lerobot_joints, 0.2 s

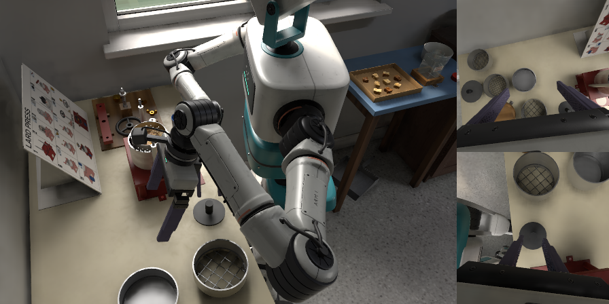R joints 63 9 -90 119 -120 84 18, 247 89 83, -1 27 -96, 100 1 0, 50. L joints 115 76 -87 136 -85 98 71, 369 309 312, 34 7 -94, 21 -98 0, 128. Torso joints 374. Base. Camera 284 798 997, -8 -69 -72, -100 8 4
{"right_j1.pos": 63.2, "right_j2.pos": 8.8, "right_j3.pos": -89.8, "right_j4.pos": 119.5, "right_j5.pos": -119.9, "right_j6.pos": 84.3, "right_j7.pos": 17.9, "right_grip.pos": 39, "left_j1.pos": 115.2, "left_j2.pos": 76.5, "left_j3.pos": -86.8, "left_j4.pos": 135.6, "left_j5.pos": -85.1, "left_j6.pos": 98.5, "left_j7.pos": 70.5, "left_grip.pos": 100, "t1.pos": 374.4, "forward.pos": 0.0, "left.pos": 0.0, "turn_left.pos": 0.0}

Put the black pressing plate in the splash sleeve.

{"right_j1.pos": 62.2, "right_j2.pos": 8.7, "right_j3.pos": -90.9, "right_j4.pos": 118.0, "right_j5.pos": -121.3, "right_j6.pos": 83.1, "right_j7.pos": 17.2, "right_grip.pos": 39, "left_j1.pos": 115.2, "left_j2.pos": 76.5, "left_j3.pos": -86.8, "left_j4.pos": 135.5, "left_j5.pos": -85.1, "left_j6.pos": 98.5, "left_j7.pos": 70.5, "left_grip.pos": 100, "t1.pos": 374.4, "forward.pos": 0.0, "left.pos": 0.0, "turn_left.pos": 0.0}
